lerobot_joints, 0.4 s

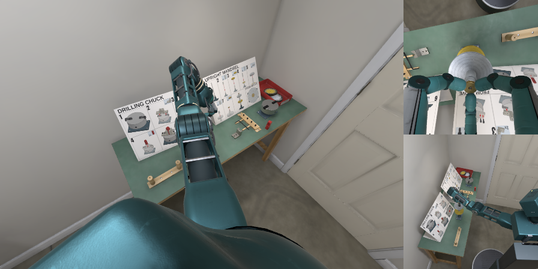R joints -57 67 35 -41 -110 -85, 451 442 267, 1 0 -100, -65 76 -1, 18, tips 0 -17 135, 14 8 135, -16 9 135. Torso joints 717. Base. Head 46 52. Camera 80 54 825, 42 44 -79, 72 -69 0
{"j1.pos": -56.8, "j2.pos": 67.5, "j3.pos": 35.2, "j4.pos": -41.4, "j5.pos": -110.0, "j6.pos": -85.4, "grip.pos": 12, "thumb_x.pos": 0.0, "thumb_y.pos": -17.3, "thumb_z.pos": 135.2, "index_x.pos": 14.3, "index_y.pos": 8.2, "index_z.pos": 135.4, "middle_x.pos": -15.9, "middle_y.pos": 9.2, "middle_z.pos": 135.4, "t1.pos": 717.4, "forward.pos": 0.0, "left.pos": 0.0, "turn_left.pos": 0.0, "pan.pos": 46.2, "tilt.pos": 52.3}

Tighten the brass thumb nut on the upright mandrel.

{"j1.pos": -56.9, "j2.pos": 59.9, "j3.pos": 52.1, "j4.pos": -41.7, "j5.pos": -104.4, "j6.pos": -107.0, "grip.pos": 16, "thumb_x.pos": 0.0, "thumb_y.pos": -20.7, "thumb_z.pos": 135.2, "index_x.pos": 17.0, "index_y.pos": 9.6, "index_z.pos": 135.4, "middle_x.pos": -18.5, "middle_y.pos": 10.8, "middle_z.pos": 135.3, "t1.pos": 717.3, "forward.pos": 0.0, "left.pos": 0.0, "turn_left.pos": 0.0, "pan.pos": 46.2, "tilt.pos": 52.3}
